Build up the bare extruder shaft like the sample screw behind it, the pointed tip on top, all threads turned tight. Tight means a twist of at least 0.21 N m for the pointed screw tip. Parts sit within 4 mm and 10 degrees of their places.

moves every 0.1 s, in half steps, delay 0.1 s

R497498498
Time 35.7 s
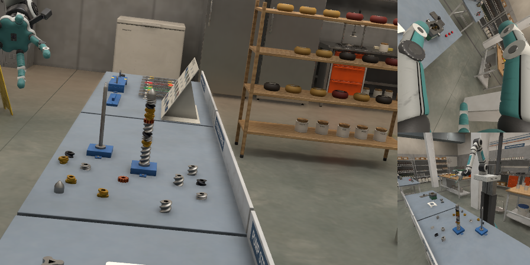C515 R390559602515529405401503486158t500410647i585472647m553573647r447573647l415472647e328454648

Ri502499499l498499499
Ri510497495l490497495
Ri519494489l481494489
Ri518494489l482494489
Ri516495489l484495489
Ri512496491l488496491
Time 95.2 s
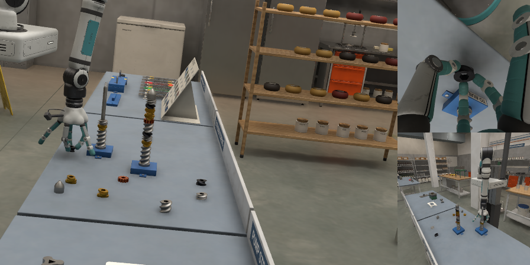C515 R404660756500600500526500596030t500477646i601467638m514519646r486519646l403469642e410498763

R527402493500510500500i493502504l497499498
R532396493500514500500i493502504r505494497
R533394492500518500500i494502503
R532394493499522502500i495502503
R532394493499526502500
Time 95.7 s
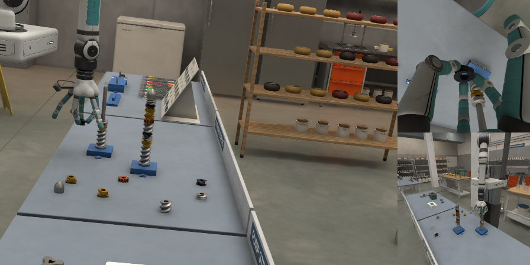C515 R411635755500600500536500593030t500478646i592470643m514519646r486519647l403469642e403472747

R531394495500530500500
R531394500500532500500
R530402509498532499500
R528410524498532499500
R526424546500534500500
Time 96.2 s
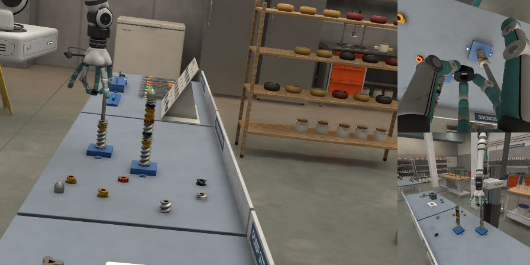C515 R421605755500600500563500577030t500478646i589471645m514519646r486519647l403469642e386452728

R525438564500532500500
R521454571500528500500r506494496
R517466569500524500500
R511476551502518501500
R507484532502512501500
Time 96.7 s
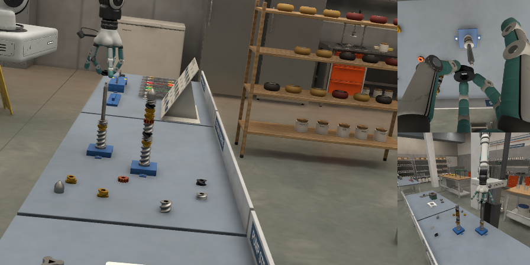C515 R426592771500600499581500559030t500477646i589471645m514519646r487519646l403469642e379450727

R502492513
hold
R498498499
hold
R498500499
R498512496
R498524496
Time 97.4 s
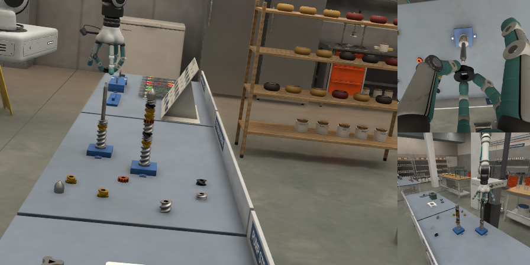C515 R427590776500600500584500555030t500477646i589471645m514519646r487519646l403469642e380451728

R498538496
R498546496
R499544497
R499536497
R499532497
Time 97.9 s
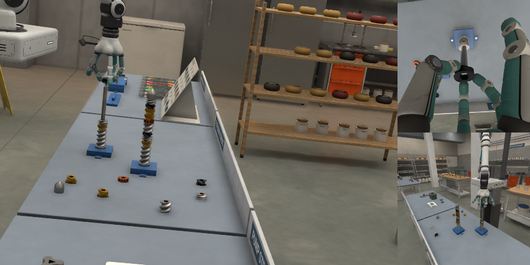C515 R427600776500600500584501555030t500477646i589471645m514519646r487519646l403469642e385455734

R499530497
R499524497
R498516496503500499500
R498506496514500504500
R499502495525500508500
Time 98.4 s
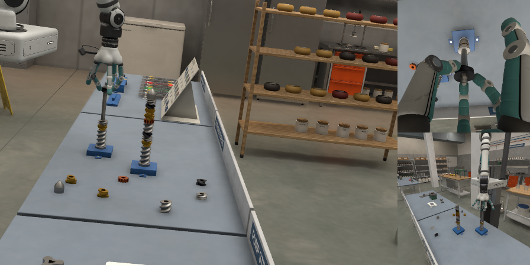C515 R427608776500600500584500555030t500477646i589471645m514519646r487519646l403469642e390458738

R500500493531500511500
R500500493531500511500
R499500495531500511500m493494496r505495497
R499500495533500511500
R500500493535500512500
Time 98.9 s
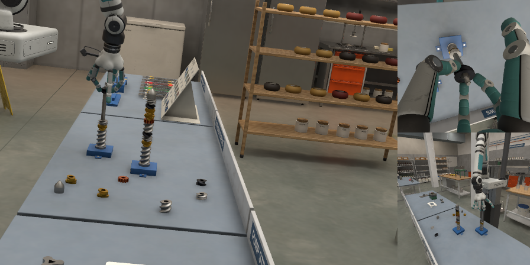C515 R427609775491597523584495554030t500478646i589471645m515519647r487519646l403469642e395458731

R501500494537500513500
R500506496532500510500
R499518497519500504500
R500534500m498498499r505494497
R499552502
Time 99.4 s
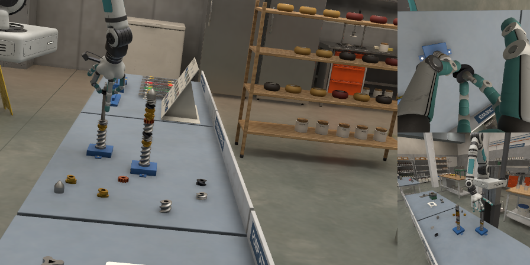C515 R428611774482584551585488551028t500478646i589471645m512517645r487519646l402469642e405463727

R499566502
R497572501
R498570499
R498562499
R497548501r504493497
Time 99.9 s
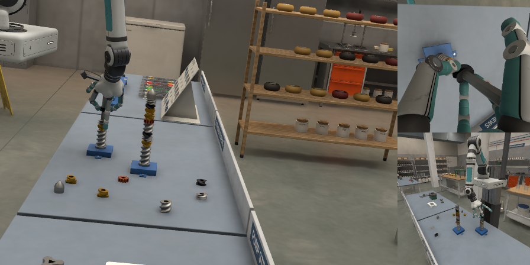C515 R428628774481584551585488551028t500478646i589471645m512517645r487519646l402469642e417476732

R497528501
R500514500
hold
hold
R497502501t500507497m497499500r502494498
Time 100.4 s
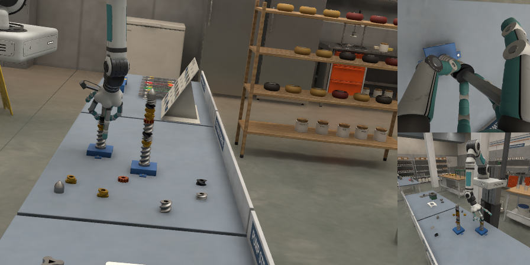C515 R428635774482584551585487551027t500478646i589471645m513516645r488518646l402469642e421482734

Rt500503499m499500500r501498499l499500499
R498500499t500499500m500501500r500501500l499500500
R499498497t500500499m500501500r501500500
R500490493m500501500r499500500
R502480485499500497500t500500499m500501500r499500500
R508468467500500496500t500498500i502500499m502502500r498502500
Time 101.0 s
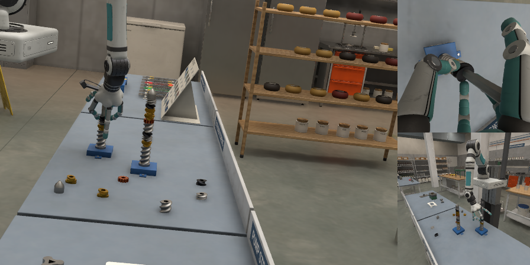C515 R428634774482584551585487551029t500477646i589471645m513517645r487519646l402469642e421481733

R514462450502502492500t500494501i506498497m504505501r496505500l497499498
R519460430503504490500t500492501i513496492m506508501r495507500l491497493
R527460416503504488500i513496492l490496493
R532470407499506486500t500496500i513496491m503505501r497504500l491497493
R536482405497510486500i511496491l493497494
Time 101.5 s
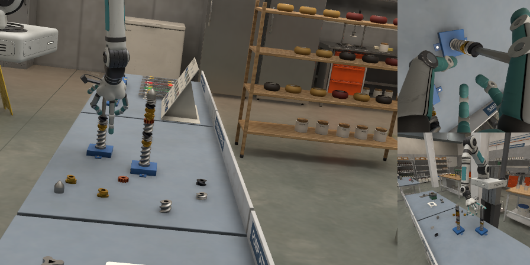C515 R435624757491584553585478548046t500468646i602467638m519525646r482525646l393466635e418472720

R541494405493516489500i509497493
R545502406487520490500i506498495l497499497
R549510406486522492500
R551514407485522493500l498500498
R550518409483524497500l497499497
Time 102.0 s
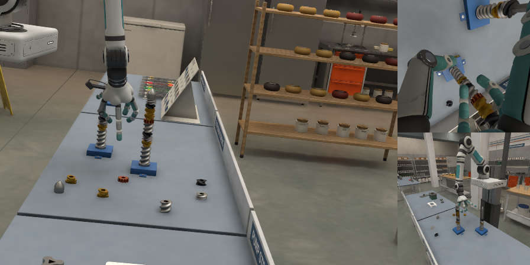C515 R448624731508589546590474536049t500467646i613464629m519526646r481527646l390464632e418470703

R549522411482524499500
R551526412482524499500
R554526411483524501500
R551528412485524502500
R551530412485524502500
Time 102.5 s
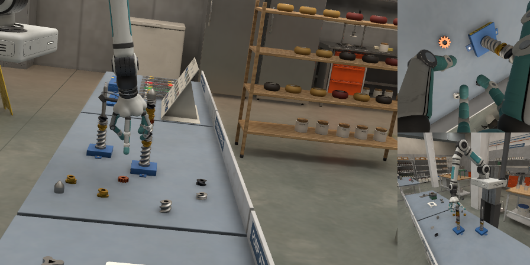C515 R463631706516594529596478519049t500467646i613464629m519526646r481527646l389464631e421474693

R551530412485524505500
R553530413484524507500
R553530413484526507500
R553530413487526506500
R553530413487524506500
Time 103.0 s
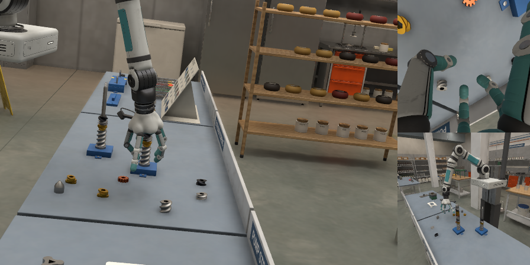C515 R478640682515598512599485499049t500467646i613464629m519526646r481527646l389464630e427484685

R551530412488524509500
R549526418488524512500
R545524425492522514500
R536522440493518515500
R527520455496514511500
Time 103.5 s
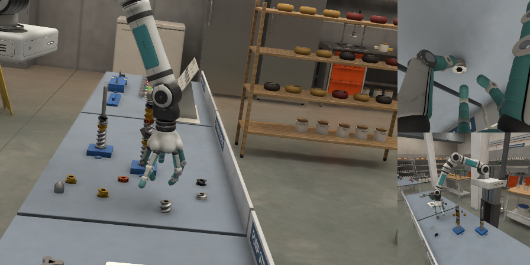C515 R492648660506600501598495479049t500467646i613464629m519526646r481527646l389464630e433499677

R514518473498508508500
R504514489500504504500
hold
R499500502
R497498501500500500500
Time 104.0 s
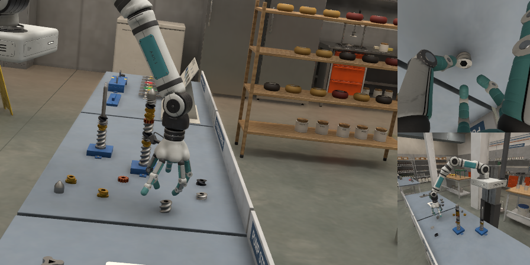C515 R495652655500600500597500474049t500467646i613464629m519526646r481527646l389464630e435509675

hold
R498500499t500501500m499499500r500499500l499500499
R497512501500504500500
R497524501500508500500t500505499i498500501m497497499r502497499l501500500
R497540501500510500500t500499500i500500499m500501500r499501500l498499498
R498548499500508500500t500503499i499500500m498498499r501498499l498499498
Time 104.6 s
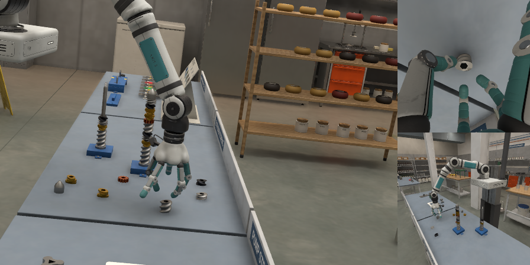C515 R494654655500600500596500472048t500468646i613464630m519525646r481526646l390464631e436511675

R497544501500504500500t500500501i502500499m500500501r500501501l496499496
R497530501t500503501m499498501r502498501
R498514499t500503501m498497501r502498501
R498504499t500505500m497496500r502496500
R498500499t500506500m497495500r503496500
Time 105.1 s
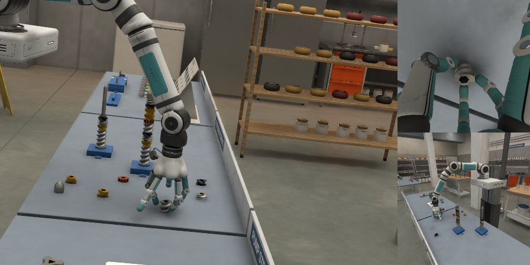C515 R494665655499600500595501467043t500471647i613464629m517524647r482525647l391465632e437520674

Rt500505500m497495500r503496500
Rt500505500m497495500r503496500
Rt500500499m500499499r503496500
Rt500503499m498497499r501499500
Rt500506497i499500501m496495497r502497498l497499497
Rt500510496i496501504m494493496r503495497l501500500
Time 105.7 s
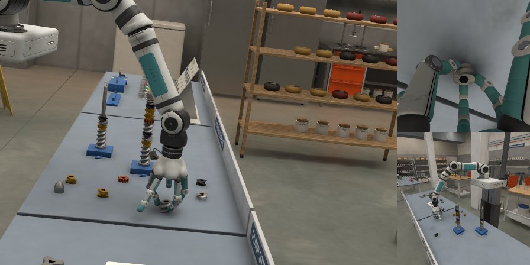C515 R494665655500600500595500467032t500476647i613464629m515519647r486520647l391465633e437520674

R497496501t500508496i493502506r503496497l504501503
R497488501i493502506m496494497l505501504
R496476502t500507497i494502505l503501502
R489464514500498500500i494502505r504496498l501501501
R481454528500494500500
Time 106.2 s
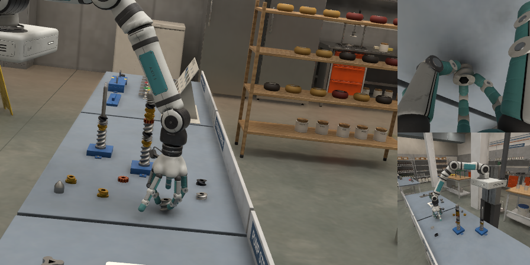C515 R494664655500600500595500467031t500478647i606466635m514519647r485520646l398467638e437518674

R470448545500488500500t500508497m496493497r504495498l499500499
R459446560500484500500t500509496i498501501m495492496r505494497
R450450575500482500500t500510496i498500501l501500500
R445452579500480500500
R444454581500480500500i496501502
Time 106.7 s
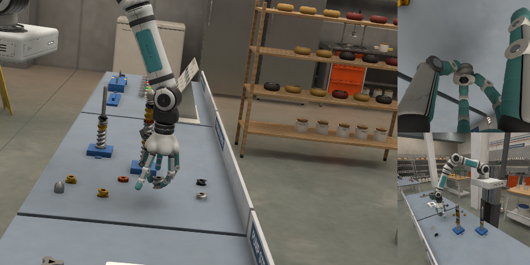C515 R485650669500600499598500478031t500478647i600468640m514519647r486520647l403469642e434500682

R444454581502480501500
R443454583502478501500t500509495i496502502
R446454582502478501500i496502502
R446454582502480501500i495502502
R446452582500480500500
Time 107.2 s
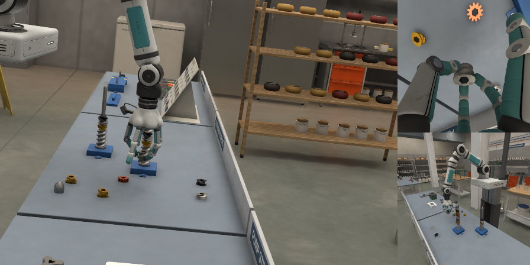C515 R470638691500600500600500498031t500478647i594470643m514519647r486520647l405469643e428483695

R447450580500478500500t500509496i496501502m494491496r505494496
R448448579502478501500
R448448579502478501500
R450448580502478501500
R452448581502478501500
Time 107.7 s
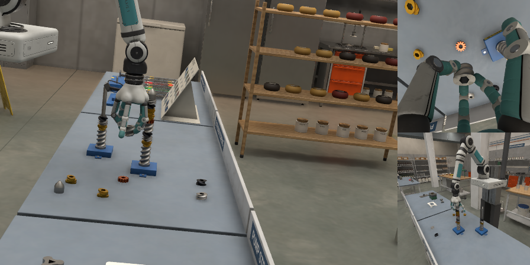C515 R456625714501600499598499519030t500478647i589471645m514519647r486519646l405469643e416468709

R452446581502478501500
R453446582502480501500
R456446581500484500500
R459448583499486502500
R463448585501486503500
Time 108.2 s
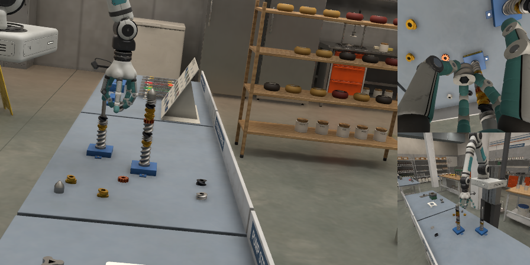C515 R444611736501600499593500537030t500478647i589471645m514519648r486519646l405469643e400457720

R464446588502488501500
R464446588502488501500
R465446586502488501500
R466448584502490501500
R471452576502490501500
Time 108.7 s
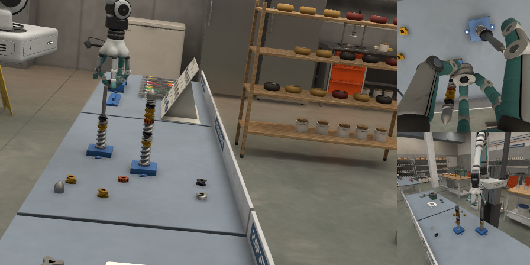C515 R433597760500600499588500548030t500478647i589471645m514519648r486519646l405469643e385452725

R475460562502490501500
R482470545
R488482528502496501500
R495490513
hold
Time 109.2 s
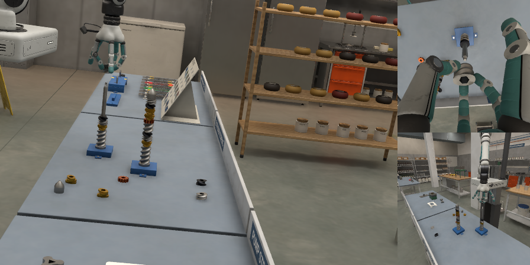C515 R427588776500600500584500554030t500478647i589471645m514519648r486519646l405469643e379450727

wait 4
R499498497
hold
hold
R498498496m493491495
hold
R499500497
R499510497
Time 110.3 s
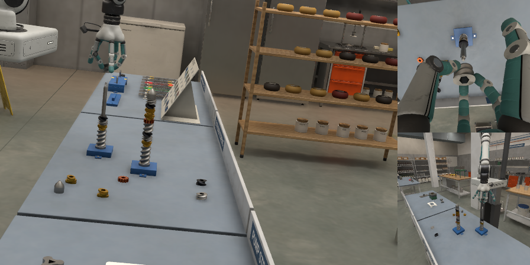C515 R427588776500600500584500554030t500478647i589471645m514519647r486519646l405469643e379450727

R497524498
R495538497
R493546496
R496544495
R498536496
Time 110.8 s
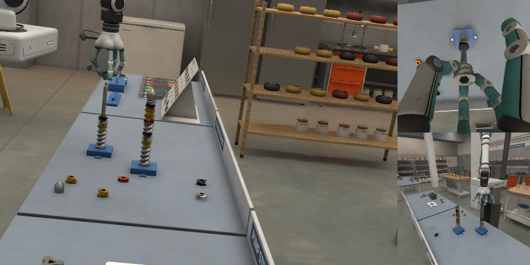C515 R427595776500600500584500554030t500478647i589471645m514519647r486519646l405469643e383453731

R499532497
R499530497
R499524497
R498516496503500499500
R497506493514500504500
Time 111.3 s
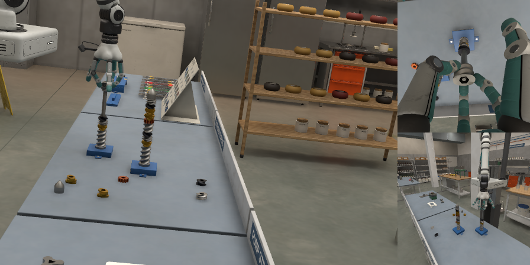C515 R427605776500600500584500554030t500478647i589471645m514519647r486519646l405469643e388457736

R498500492524500510500
R500498493531500511500
R500498493532500512500
R498498492534500513500
R498500492535500512500m492490494r504495498
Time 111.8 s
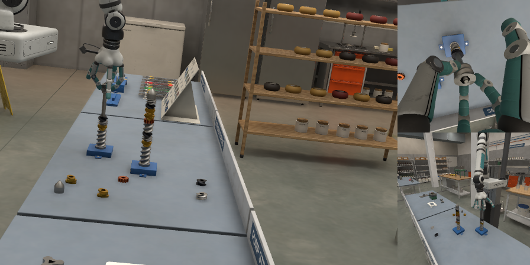C515 R427606775493598518584496554030t500478647i589471645m514519648r486520646l405469643e392457731

R500500493537500513500
R500500493537500513500
R500506493530500509500
R499516495516500505500
R499532497
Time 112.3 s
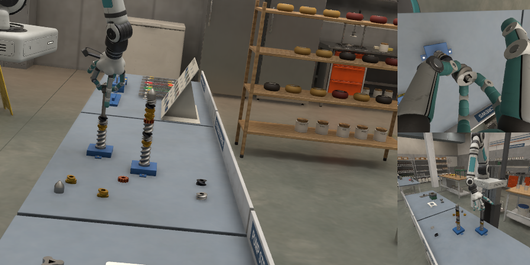C515 R427607775482585549585489551031t500478647i589471645m516520648r486520646l405469643e402460726

R498552499
R498562499t500507497
R499564497
R498558496m489489492r505495498
R497548498
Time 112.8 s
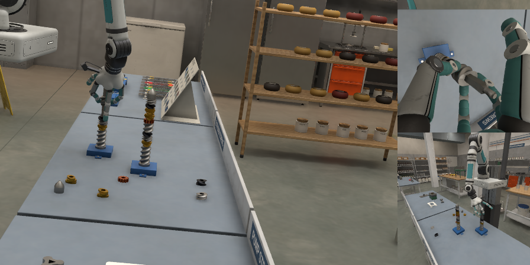C515 R427621775481584551585489551032t500478647i589471645m516520649r486520646l405469643e412470730

R497534498
R499520497
R499508497
hold
hold
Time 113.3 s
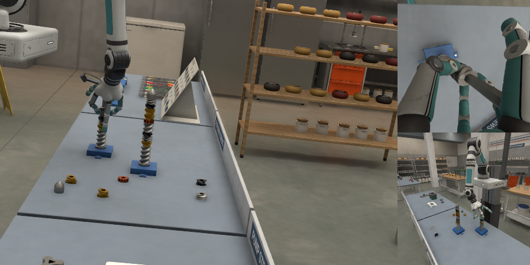C515 R427629775481584551585489551032t500478647i589471645m516520648r486520646l405469643e418477732

Rt501506498m491492495r504497499l496499498
R498498496t500502499m497497498r501499499l499500499
Rt500499500m500501500r499500500l501500500
R499496495t500500499m500499500r500499500
R501488491501500498500m500499500r500499500l503501502
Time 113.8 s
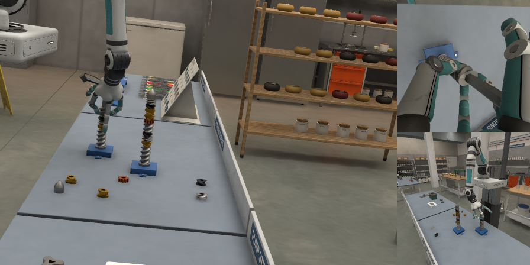C515 R427629774481584551585489551035t500477647i589471645m517522649r486521646l405469643e418477732

R501478487502500497500t500500499m499499499r500501500l501500501
R504464477502500497500t500496500i504499498m500501498r498503500l499500500
R508454467500502496500t500493501i509497495m502503498r496505500l493498495
R515458455497504493500t500491501i513496492m504506499r494507500l491497494
R520470444492504493500i513496492m502504499r496505500l488496491
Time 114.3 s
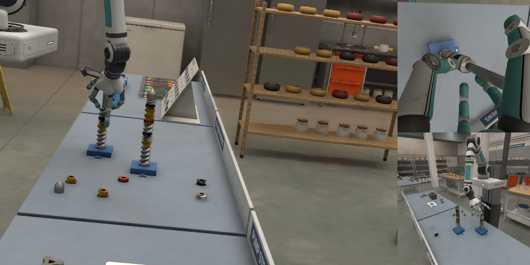C515 R429622770483584551585486550039t500474646i592470644m518523648r484523646l404469642e414471727

R525494436485504493500t500496500i512496492r498502500l490497492
R528516430479504492500i509497493l495498496
R530534427474504493500i507497494l494498495
R532546424470504496500i505498495l494498494
R535552423472504497500
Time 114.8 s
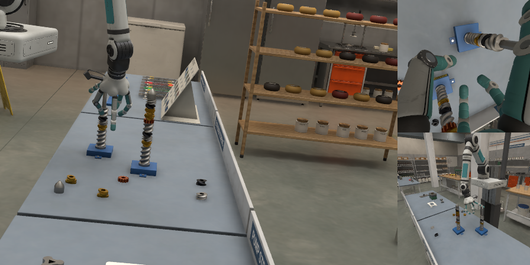C515 R437623752491592539586488549050t500467647i609465632m520527647r480527646l392465634e414468720

R535554423474504496500l497499497
R533556422475506495500i501500499l498499498
R532556424476506493500
R532556424478506494500l496499496
R532554424480506495500
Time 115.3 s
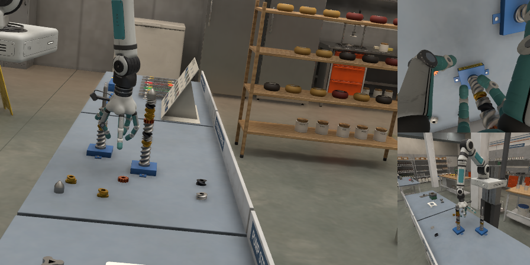C515 R448640729496599514588496547050t500467647i612464629m520527647r480527646l391464632e424478715

R531552425481506496500
R528550430486506496500
R521546445489504498500
R513538459492502498500
R507528476495502497500
